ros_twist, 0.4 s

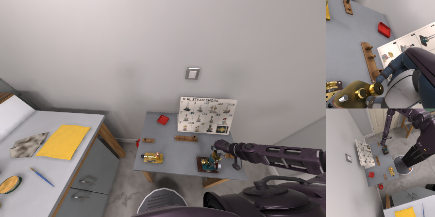R 304 -355 191, 1 0 -100, 88 48 1, 13, tips 13 21 104, 13 58 106, 5 37 62, -9 33 56, -18 33 50. Base. Camera 127 -17 829, 65 -11 -75, -17 -99 0

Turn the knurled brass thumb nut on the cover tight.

twist: {linear: {x: 0.003, y: 0.003, z: -0.002}, angular: {x: -0.01, y: 0.02, z: 1.59}}
gripper: {position: 0.014}
thumb: {thumb_x: 0.000, thumb_y: 0.000, thumb_z: 0.000}
index: {index_x: 0.000, index_y: 0.000, index_z: 0.000}
middle: {middle_x: 0.000, middle_y: 0.000, middle_z: 0.000}
ring: {ring_x: 0.000, ring_y: 0.000, ring_z: 0.000}
little: {little_x: 0.000, little_y: 0.000, little_z: 0.000}
cmd_vel: {linear: {x: 0.000, y: 0.000}, angular: {z: 0.000}}
